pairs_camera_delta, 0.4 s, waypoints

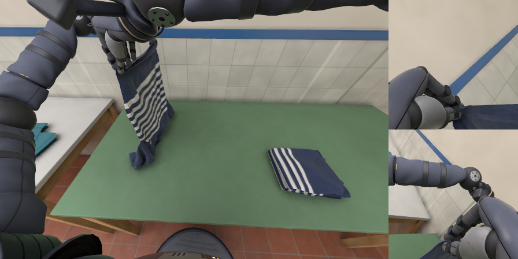R -182 -152 309, -35 40 85, -66 -74 8, 0, tips 15 39 126, 20 54 127, 7 52 127, -13 47 122, -27 49 109. L -168 -354 507, 53 18 83, -55 82 17, 0, tips 14 -46 125, 22 -51 126, 4 -53 127, -12 -47 122, -27 -49 109. Head 7 46. Camera 521, 0 -70 -72

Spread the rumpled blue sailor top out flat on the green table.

R: position x=+45 y=+35 z=+26 rotation rx=-2.7 ry=+2.9 rz=-0.2 thumb thumb_x=+4 thumb_y=+37 thumb_z=-18 index index_x=+0 index_y=-22 index_z=-9 middle middle_x=-1 middle_y=-13 middle_z=-7 ring ring_x=+0 ring_y=+0 ring_z=+0 little little_x=+0 little_y=+0 little_z=+0 | L: position x=+46 y=+36 z=+27 rotation rx=-0.9 ry=+0.4 rz=+1.8 grip=+1 thumb thumb_x=+5 thumb_y=-33 thumb_z=-17 index index_x=-4 index_y=+19 index_z=-9 middle middle_x=+1 middle_y=+13 middle_z=-7 ring ring_x=+0 ring_y=+0 ring_z=+0 little little_x=+0 little_y=+0 little_z=+0
